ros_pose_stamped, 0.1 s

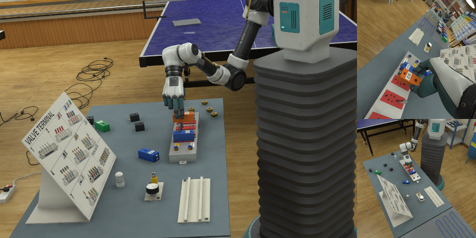R 467 -208 115, 1 0 -100, 71 70 1, 24, tips 16 27 124, 24 65 125, 6 66 125, -10 43 56, -22 42 51. Base. Camera 1618 1171 795, -59 -72 -36, -75 66 -9
pose: {position: {x: 0.4669, y: -0.2083, z: 0.1154}, orientation: {x: 0.385, y: 0.923, z: 0.004, w: 0.004}}
gripper: {position: 0.0237}
thumb: {thumb_x: 0.0156, thumb_y: 0.0269, thumb_z: 0.1242}
index: {index_x: 0.0244, index_y: 0.0654, index_z: 0.1254}
middle: {middle_x: 0.0063, middle_y: 0.0658, middle_z: 0.1251}
ring: {ring_x: -0.0098, ring_y: 0.0429, ring_z: 0.0562}
little: {little_x: -0.0218, little_y: 0.0421, little_z: 0.0510}
base: {forward: 0.0000, left: 0.0000, turn_left: 0.000}

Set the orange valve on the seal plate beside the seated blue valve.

pose: {position: {x: 0.4671, y: -0.2086, z: 0.1078}, orientation: {x: 0.385, y: 0.923, z: 0.004, w: 0.004}}
gripper: {position: 0.0091}
thumb: {thumb_x: 0.0199, thumb_y: 0.0617, thumb_z: 0.1096}
index: {index_x: 0.0210, index_y: 0.0447, index_z: 0.1176}
middle: {middle_x: 0.0054, middle_y: 0.0494, middle_z: 0.1182}
ring: {ring_x: -0.0100, ring_y: 0.0424, ring_z: 0.0560}
little: {little_x: -0.0213, little_y: 0.0417, little_z: 0.0513}
